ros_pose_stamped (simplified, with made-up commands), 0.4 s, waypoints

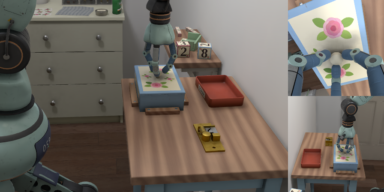R 372 117 90, 1 -1 -100, 75 -66 1, 24, tips 0 -19 147, 17 10 147, -18 10 147. Base. Camera 346 -911 541, -1 88 -47, 100 3 2
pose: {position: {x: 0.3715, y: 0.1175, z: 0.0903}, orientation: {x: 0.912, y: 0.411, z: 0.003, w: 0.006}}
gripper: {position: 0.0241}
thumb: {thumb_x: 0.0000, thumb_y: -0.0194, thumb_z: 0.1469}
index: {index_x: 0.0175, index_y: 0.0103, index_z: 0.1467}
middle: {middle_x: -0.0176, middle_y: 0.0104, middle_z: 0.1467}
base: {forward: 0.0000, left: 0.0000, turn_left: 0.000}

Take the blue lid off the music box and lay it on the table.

pose: {position: {x: 0.3716, y: 0.1175, z: 0.0873}, orientation: {x: 0.912, y: 0.411, z: 0.004, w: 0.006}}
gripper: {position: 0.0016}
thumb: {thumb_x: 0.0000, thumb_y: 0.0095, thumb_z: 0.1293}
index: {index_x: -0.0174, index_y: -0.0101, index_z: 0.1194}
middle: {middle_x: 0.0173, middle_y: -0.0100, middle_z: 0.1194}
